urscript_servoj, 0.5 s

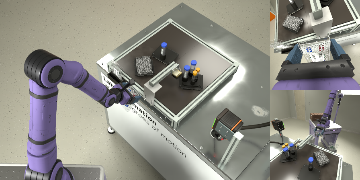R joints 14 23 -24 136 6 -30 -165, 669 -410 192, 56 -58 -59, -76 -64 -9, 85. Camera -214 -467 1475, 57 2 -82, 2 -100 -1
servoj([0.2435, 0.3965, -0.4114, 2.3786, 0.1024, -0.5238, -2.8873])
rq_move(25)

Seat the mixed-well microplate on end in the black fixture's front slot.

servoj([-0.1012, 0.5775, -0.4998, 2.3065, 0.4488, -0.8984, -3.0058])
rq_move(52)
